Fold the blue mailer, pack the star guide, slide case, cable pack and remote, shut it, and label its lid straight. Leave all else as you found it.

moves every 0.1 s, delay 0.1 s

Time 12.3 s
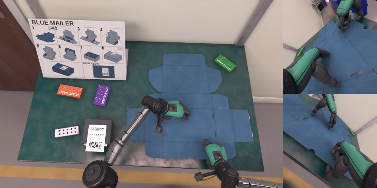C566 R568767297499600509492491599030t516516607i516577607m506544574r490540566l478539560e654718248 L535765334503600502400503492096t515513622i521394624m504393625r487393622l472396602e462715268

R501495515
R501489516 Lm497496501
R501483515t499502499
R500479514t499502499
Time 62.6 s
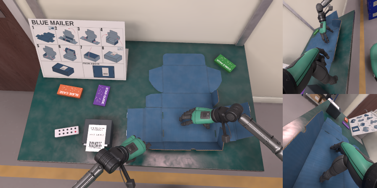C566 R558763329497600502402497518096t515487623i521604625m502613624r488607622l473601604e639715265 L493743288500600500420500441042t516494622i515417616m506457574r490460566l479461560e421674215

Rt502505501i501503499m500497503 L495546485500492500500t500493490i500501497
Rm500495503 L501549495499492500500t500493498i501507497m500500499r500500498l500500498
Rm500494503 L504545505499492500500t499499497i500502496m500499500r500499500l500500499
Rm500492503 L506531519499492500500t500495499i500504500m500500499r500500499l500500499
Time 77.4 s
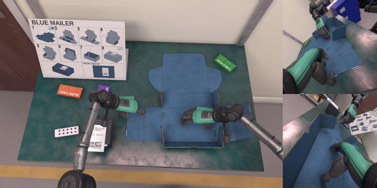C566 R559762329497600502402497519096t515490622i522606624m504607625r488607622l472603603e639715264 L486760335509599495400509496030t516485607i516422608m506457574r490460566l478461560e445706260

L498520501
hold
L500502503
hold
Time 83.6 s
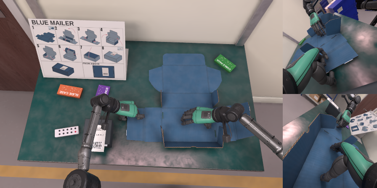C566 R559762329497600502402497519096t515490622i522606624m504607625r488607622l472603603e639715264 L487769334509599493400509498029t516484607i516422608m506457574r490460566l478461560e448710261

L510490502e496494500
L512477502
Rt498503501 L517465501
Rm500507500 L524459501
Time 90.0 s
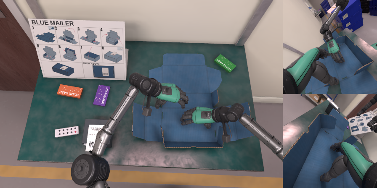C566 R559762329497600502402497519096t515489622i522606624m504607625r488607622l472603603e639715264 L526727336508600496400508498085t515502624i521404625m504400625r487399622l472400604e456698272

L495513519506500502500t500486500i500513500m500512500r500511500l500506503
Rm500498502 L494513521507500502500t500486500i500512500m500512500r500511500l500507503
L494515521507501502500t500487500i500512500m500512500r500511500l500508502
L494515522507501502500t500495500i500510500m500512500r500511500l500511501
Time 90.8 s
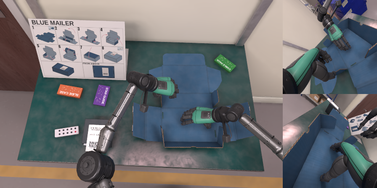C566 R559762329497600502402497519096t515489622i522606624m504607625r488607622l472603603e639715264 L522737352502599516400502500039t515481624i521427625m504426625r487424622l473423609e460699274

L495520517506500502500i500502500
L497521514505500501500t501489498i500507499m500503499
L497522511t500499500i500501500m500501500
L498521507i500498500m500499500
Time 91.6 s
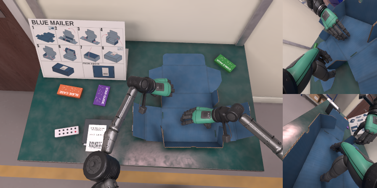C566 R559762329497600502402497519096t515489622i522606624m504607625r488607622l472603603e639715264 L520752358500597524400500500035t515478624i521428625m504428625r487427622l472425609e464704274

L500508503
hold
hold
Lt500497500i500502500m500502500r500504500l500503500
Lt500495500i500504500m500505500r500506500l500505500
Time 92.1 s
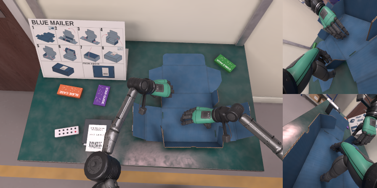C566 R559762329497600502402497519096t515489622i522606624m504607625r488607622l472603603e639715264 L520754359500597524400500500035t515478624i521428625m504428625r487427622l472425609e464705274

Lr500506500l500505500
Lt500496500i500504500m500505500r500506500l500505500
Lt500496500i500504500m500505500r500506500l500505500
Li500504500m500505500r500506500l500505500
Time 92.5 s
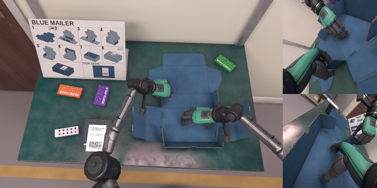C566 R559762329497600502402497519096t515489622i522606624m504607625r488607622l472603603e639715264 L520754359500597524400500500026t515473624i521432625m504433625r487434622l472431609e464705274

Lt500496500i500504500m500505500r500506500l500505500
Lt500496500i500504500m500505500r500506500l500505500
Lt500496500i500504500m500505500r500506500l500505500
Lt500496500i500504500m500505500r500506499l500505500
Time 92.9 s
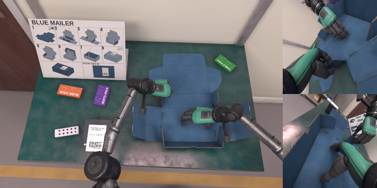C566 R559762329497600502402497519096t515489622i522606624m504607625r488607622l472603603e639715264 L520754359500597524400500500016t515469624i521437625m504439625r487442622l472437609e464705274

Lt500496500i500505500m500505500r500506499l500505500
Lt500496500i500505500m500505500l501505500
Lt500496500i500505500m500505500r500502500l501505500
Rm501496502 Lt500496500i500505500m500505500
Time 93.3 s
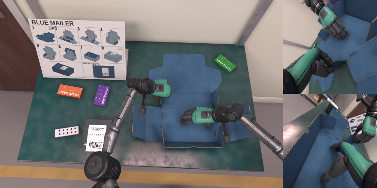C566 R559762329497600502402497519096t515489622i522606624m504607625r488607622l472603603e639715264 L520754359500597524400500500005t515464624i521442625m504445625r487449621l472443609e464705274

Lt499500500i500505500m500503500
Lt500494498i500503499m500502499r500503500l500503500
Lt502481492i500508496m501505497l500503500
Lt504468485i499513493m501508495l500503500
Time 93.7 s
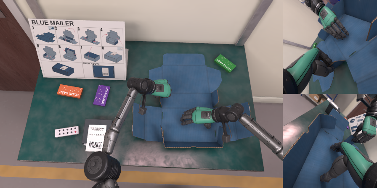C566 R559762329497600502402497519096t515489622i522606624m504607625r488607622l472603603e639715264 L520754359500597524400500500001t515464625i521447626m504448626r487449622l473447609e464705274

Lt504466483i499515492m501509495r501506497
Lm500510495r502507497
Li500515493
hold
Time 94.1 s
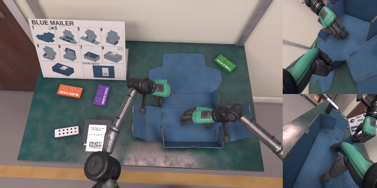C566 R559762329497600502402497519096t515488622i522606624m504607625r488607622l472603603e639715264 L520754359500597525400500501000t516461624i520448624m504448625r487450622l473450609e464705274

Rm500496502
hold
hold
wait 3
L500501497502500501500e490499496
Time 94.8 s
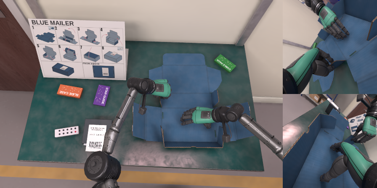C566 R559762329497600502402497519096t515488622i522606624m504607625r488607622l472603603e639715264 L520754359500597525400500500000t517461624i526449624m503449625r488451622l473450609e464705274

L500500493505500501500
L500499488508500500500i494515493
L500499484510500500500
Rt498504501 L500500481510500500500
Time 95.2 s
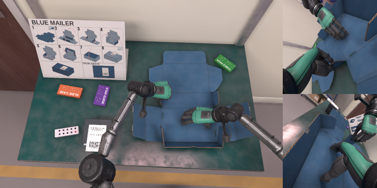C566 R559762329497600502402497519096t515488622i522606624m504606625r488607622l472603603e639715264 L521753357500595532400500500000t516461624i524449624m503449625r488451622l473450609e459706271

L500501479510500500500i502512494m502509494r501507496
L500504478510500500500
L500507478509500500500
L501511479505500500500t507467483m501509496r502505498
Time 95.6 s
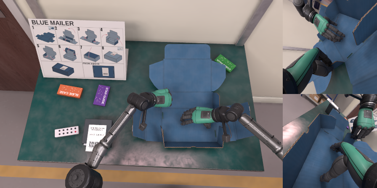C566 R558762329497600502402496519096t515488622i522606624m504606625r488607622l472603603e639715264 L520751351500587548400500501000t514461624i518449624m504449624r487450621l473450609e448708263

L501513480501500500500
Rm500497503 L500516481t506466483i500514493m501508496r501502500
L500519482r500501500
L499522483r500500501
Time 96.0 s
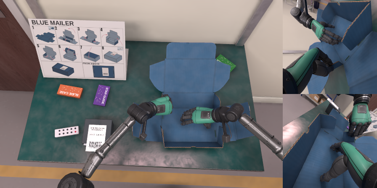C566 R558762329497600502402497519096t515488622i522606624m504606625r488607622l472603603e639715264 L521750346501582557400500501000t514462624i519450624m504450624r488451619l473450609e443708257

Rm501497502 L498524485r500500501
L498525487r500499501
L498527489
L498527492
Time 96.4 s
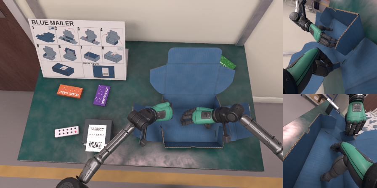C566 R559762329497600502402496519096t514489622i522606624m503607626r488607622l472603603e639715264 L521752340501582558400500502000t512462624i517450623m505450623r488450618l473450609e441709254

Rt500503501m502496502 L497527494r500498502
L497527496
Rt501503501 L496526498
Rm503496502 L496525500r500497503
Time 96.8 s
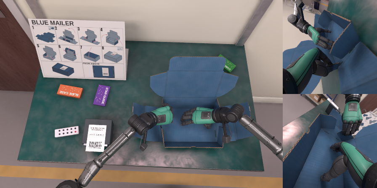C566 R559762329497600503402497519096t514489623i522606624m503607625r488607622l472603603e639715264 L521754337501581558400500502000t511462624i517450623m505450622r488450617l473450609e440709252

hold
Rt502503500
hold
hold
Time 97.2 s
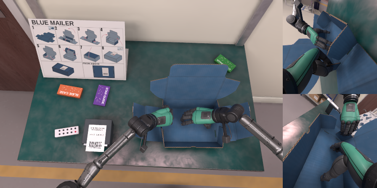C566 R559762329497600503402497519096t514489623i522606624m503607625r488607622l472603603e639715264 L521756335501582557400500501000t511462624i517450624m505450622r488447620l473450609e439709251

Rt502503501m503495502 Lr500501500
Rt503502501m504495501
hold
Rt503503501m504495501
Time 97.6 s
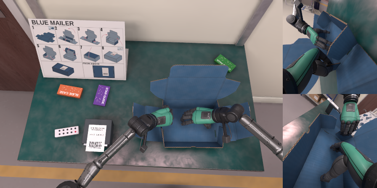C566 R559762329497600503402497519096t514489622i522606624m503607625r488607622l472603603e639715264 L521756335501582557400501501000t511462624i517450624m505449622r488447620l473450609e439709251

hold
Rm503495502
Rt503503501
Rm503494503
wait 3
Rm503494503
hold
Rm503493502
hold
Rt504502501
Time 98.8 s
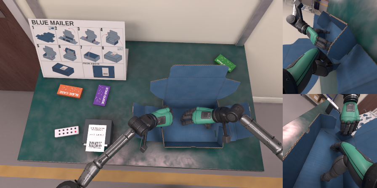C566 R559762329497600503402497519096t515489623i522606624m504607626r488607622l472603603e639715264 L521756335501582557400501501000t511462624i517450624m505449622r488447620l473450609e439709251

hold
Rt504503501
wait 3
R502504499497505497500t503506502i499497501r500499500l500499501
R503489499497511498500t501512503i499490502m501491501r500493500l500494503e511491498
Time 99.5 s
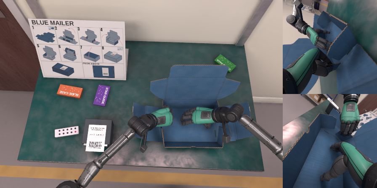C566 R559762329497600503402497519096t515489623i522606624m504607625r488607622l472603603e639715265 L521756335501582557400501501000t511462624i517450624m505449622r488447620l473450609e439709251

R503469501499517500500t500510501m500487500r500488500l500491504
R503453503501520501500t498506500m498491499r500489500
R501452498501523502500i500496499m499497499r500496500l500499501
R497458490501525502500t499501500i500497500m499497500r500496500l500499501
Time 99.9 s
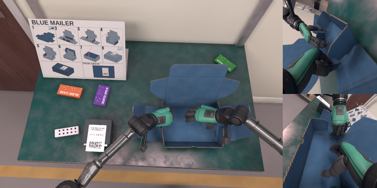C566 R560751328498600503408497539081t516500625i521596626m505595625r488596622l472595607e645711263 L521756335501583556400501501000t511461624i517450624m505449622r488447620l473450609e439709251

R491473476501525502500i500497500m500498500
R486489464501525502500t500509501m500497500
R483499456500525503500t500501500m500499500
R483504457500524503500t500505500i500498500m500498500 L496519505496499501500
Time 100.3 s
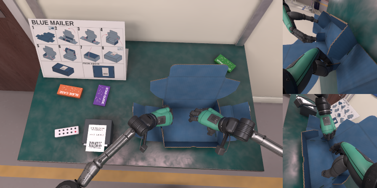C566 R557739318496600507427493568075t515502625i521593626m504592625r488592622l472594607e650709260 L521756335501583556400501501000t511461624i517450624m505449622r488447620l473450609e439709251

R487520469500518502500t500496499i500499500m501500500 L496520504501499501500
R492535485500510501500m500501500e496517492 L496521503506499501500
R496531510500504500500m500501500e496509498 L497521502509499501500
R499515530 L497520503510499501500
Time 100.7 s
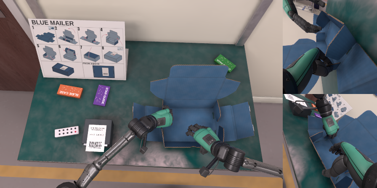C566 R552745304494599509447489584074t515503624i521591626m504592625r488592622l472594608e649715256 L521756335501579562400500501000t511461624i517450624m505449622r488447620l472450609e438710249

R500503536499500500500 L496519504511500501500
R500500531 L496519504511500501500
R500501520 L497519504511499501500
Rt499502501 L498518504510499501500
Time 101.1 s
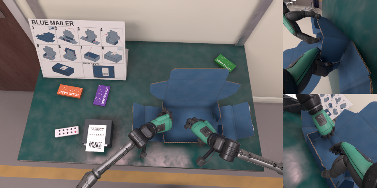C566 R552748314495599509447490584077t516500624i521591626m504592625r488592622l472594608e646715259 L521757335501565576400500501000t511461624i517450624m505449623r488446621l473450609e436712244

L498517505506500501500
Rt499503501
Rt499503500
Rt499503500 L497514507
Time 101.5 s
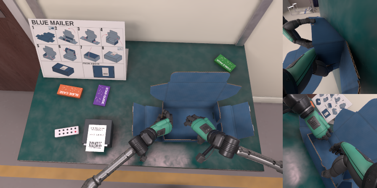C566 R552747316494599509447489584077t515500625i521591626m504592625r488592622l472594608e646715260 L521757334501555583400500501000t512461624i517450624m505449623r488446621l473450609e436715240

Rt499503500
R500503505
R500503506t499503500
R499502507 L497514507499499501500
R499502507 L498515506501499501500
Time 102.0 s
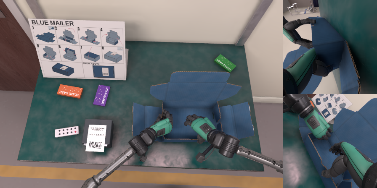C566 R552747316494599509448489584075t515502624i521591626m504592625r488592622l472594608e645715260 L521757334501555583400500501000t512461624i517450624m505449623r488446621l473450609e436715240

L498515506502499501500
L497515506502500501500
L497515506502500501500
L497516506503500501500
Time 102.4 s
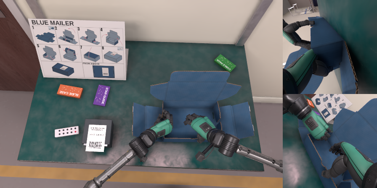C566 R552747317494599509447489584076t515501624i521591626m504592625r488592622l472594608e645715260 L521757334501551586400501501000t512461624i517450624m505449623r488447621l473450609e437717238

R500503504t499504500
hold
hold
R500502504
R500499504
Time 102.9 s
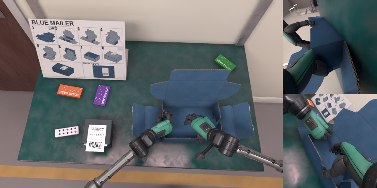C566 R552748317494599509447489584076t515501624i521591626m504592625r488592622l472594608e645715260 L521757335501549587400501501000t512461624i517449624m505449623r488447621l473450609e437718238

R502487503501495499500 L496517505500499501500
R506473503503490499500i500499500m500497500r500498500l500498501 L496518505499499501500
R519464505504484498500t498501500i500493500m500492500r500492500l500492502 L497518506498500501500
R534464507505480498500i500490500m500488500r500488500l500489502 L498518506498500501500
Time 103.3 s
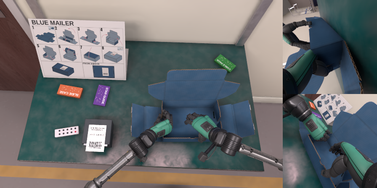C566 R552743317495599510442488581074t518503624i521591626m504592625r488592622l472594608e647713260 L521757335501550586400501500000t512461624i517449624m505449623r488447620l473450609e437718238

R550476511505479498500t496500500i500490500m500488500r500488500l500489501 L498518506498499501500
R558492513504480498500i501490500m500494500r500494500l500496500 L496518507497499501500
R562501515504481498500t500508500i501500500m500501500r500497500l500498499
R562502515504481498500t500502500i500499500m500498500r500498500
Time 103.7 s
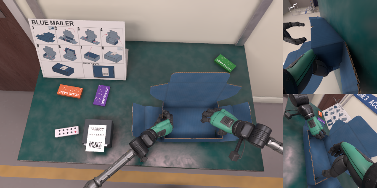C566 R570732319494598517422485561062t515503624i521580626m504579625r488579622l473581610e661703251 L522758334501553585400501501000t512461624i517449624m505449623r488447620l473450609e436717239

R562503516504481498500t500507500i500497500m500496500r500497500l500497500
R562503516504481498500t500509500l500497500
R562504516504481498500t500506500i500497500m500499500e510490484
R562503516505481498500t501514499i500493499m500496499
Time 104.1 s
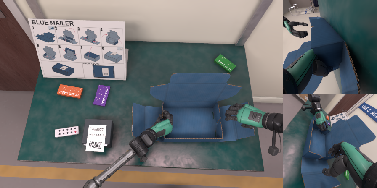C566 R596732324492597522409484538051t515510624i521576626m504576625r488577622l473579609e669697240 L521758334501553585400501501000t512461624i517450624m505449623r488447620l473450609e436716239

R561502516505480498500t500503500i500500499m500499500
R559506515504481498500t500504500i500498500m500498500
R550520513503484498500t499499500i500503500m500502500
R537537511502488498500m500501500
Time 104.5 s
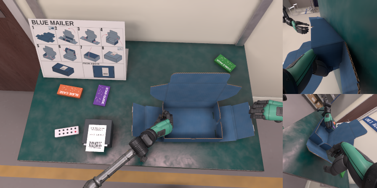C566 R621732329488596527402484512041t515519624i521574625m504574625r488576622l473578609e670695238 L521758334501553585400501501000t512461624i517449624m505449623r488447620l473450609e436716239

R518553507501493499500
R500558504
R478544503500500503500e494514503
R462523504500500507500
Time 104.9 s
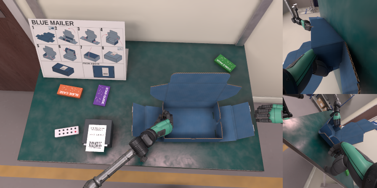C566 R630750331485595528401485500042t515519624i521575625m504575625r488576622l473578609e667702240 L522758334501553585400501501000t512461624i517449624m505449623r488447620l473450609e436716239

R458502504500500511500
R463491503499500515500
R471483503499501518500
R474482503500500520500
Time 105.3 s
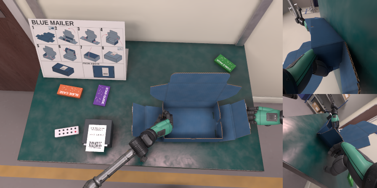C566 R617753331475593528403474500042t515519624i521575625m504575625r488576622l473578609e665706241 L521758334501553585400501501000t512461624i517449624m505449623r488447620l473450609e436716239

R473484504500500521500
R470489504499500521500
R467492504499500518500e491514502
R464493504500500513500m499502500e492511503
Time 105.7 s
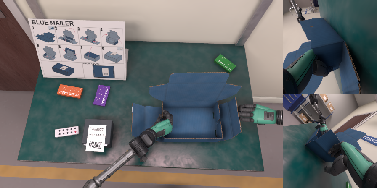C566 R603745331447580528416445500042t515519624i521575625m504574625r488576622l473578609e663711241 L521758334501553585400501501000t512461624i517449624m505449623r488447620l473450609e436716239

R462495504500500504500e494505505
R462498503499500495500m500501500
R466499503499500486500i500503501
R471501503500500482500
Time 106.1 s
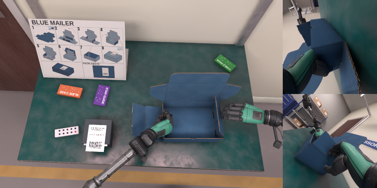C566 R588742331441576528421439500041t515519624i521572624m503576625r488576622l473578609e660714243 L522758334501553585400501501000t512461624i517449624m505449623r488447620l473450609e436716239

R482503504500500487500i500507501m500499500
R492504504
hold
hold
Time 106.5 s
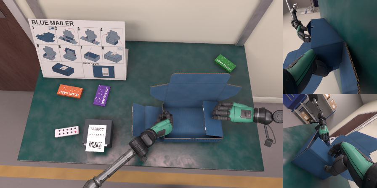C566 R581741331454585528412453500043t515519624i521576625m504575625r488576622l473578609e660710247 L521758334501553585400501501000t512461624i517449624m505449623r488447620l473450609e436716239

Ri501502501
R499504504500500499500i501501501
R496508503501501494500
R493513503503501488500i501500500
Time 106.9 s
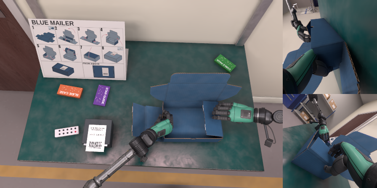C566 R581742331454584528412453500043t515519624i521577626m504575625r488576622l473578609e660710247 L522758334501553585400501501000t512461624i517449624m505449623r488447620l473450609e436716239

R492515503504501483500
R494513504504501481500i500499500
R496515503504502481500
R497518503504501483500i500499500e499490508
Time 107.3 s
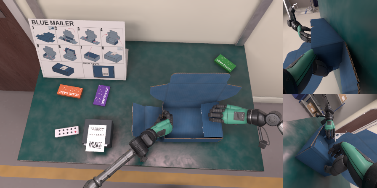C566 R579746331473590533404471500043t515519624i521577626m504575625r488576622l473578609e660707249 L521758334501553585400501501000t512461624i517449624m505449623r488447620l473450609e436716239

R497516503503501488500
hold
hold
Ri500503500
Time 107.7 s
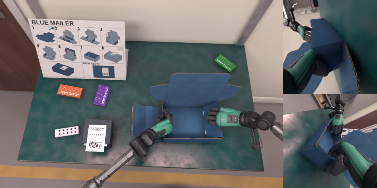C566 R579750331489592538401488501041t515519624i521573625m504575625r488576622l473578609e660704252 L521758334501553585400501501000t512461624i517449624m505449623r488447620l473450609e436716239

hold
R501507503500500501500
R502510503501500502500t500501500m500499500r500498500l500498500
R503513503502500502500t500504500i500502500m500495500r500495500l500494500
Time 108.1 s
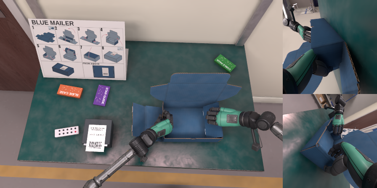C566 R579751331489592538401488501041t515519624i521574625m504575625r488576622l473578609e660705251 L521758334501553585400501501000t512461624i517449624m505449623r488447620l473450609e436716239

R503514503502500501500r500495500
R504514503502500500500t500504500m500495500r500495500l500495500
R505512503502500499500t500504500m500501500r500495500l500495500
R506511503502501500500r500495500l500495500
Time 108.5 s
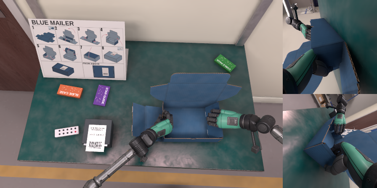C566 R580755331487590541401486500036t515522624i521575625m504570625r488571622l473572609e661706249 L521758334501553585400501501000t512461624i517449624m505449623r488447620l473450609e436716239

R506511503t500504500i500501501r500495500l500495500
R505511503501500500500t500504500r500499500l500495500
R505510504502500499500t500504500l500495500
R506510504t500504500l500496500
